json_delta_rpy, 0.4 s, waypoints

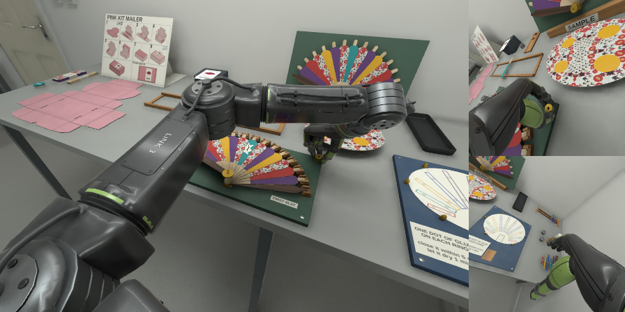R 440 -386 1162, 0 0 -100, 100 0 0, 96, tips 15 -12 123, 21 106 124, 4 106 125, -13 107 122, -28 104 102. L 579 113 890, 0 0 -100, -58 -82 0, 12, tips 15 -32 124, 24 -57 125, 7 -60 125, -10 -43 56, -22 -42 51. Base. Head 35 40. Camera 91 48 1251, 63 45 -64, 58 -82 0

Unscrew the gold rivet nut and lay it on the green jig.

{"right": {"position": {"x": 0.2, "y": -0.2, "z": -0.2}}, "left": {"position": {"x": -0.3, "y": 0.0, "z": -1.2}, "rotation": {"roll": -0.1, "pitch": 0.1, "yaw": -0.1}, "grip": 0.21, "thumb": {"thumb_x": -0.2, "thumb_y": 5.1, "thumb_z": 0.2}, "index": {"index_x": -0.1, "index_y": -5.8, "index_z": 0.0}, "middle": {"middle_x": -0.1, "middle_y": -5.7, "middle_z": 0.2}, "ring": {"ring_x": 0.6, "ring_y": 1.3, "ring_z": 0.4}, "little": {"little_x": 0.4, "little_y": -0.1, "little_z": 0.0}}, "base": {"forward": -0.1, "left": -0.2, "turn_left": 0.0}}
